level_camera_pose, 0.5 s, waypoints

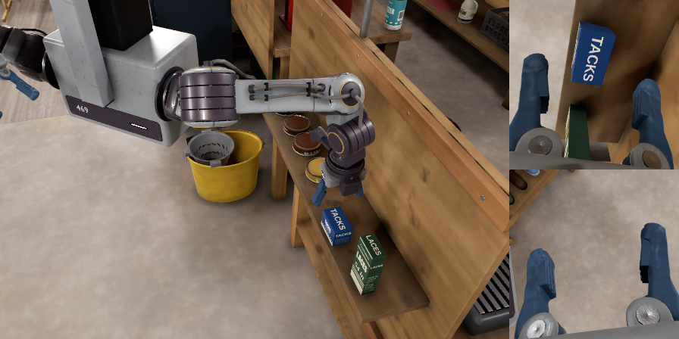R -455 469 687, 60 72 -35, -41 -11 -91, 72. L 163 623 595, 3 98 17, 97 -7 23, 71. Base. Camera 738, 0 68 73, 100 0 0
R386617422560572465459489409072 L541656399503598517597493523071 B500500500

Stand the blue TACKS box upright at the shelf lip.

L535640394517597484597487522072
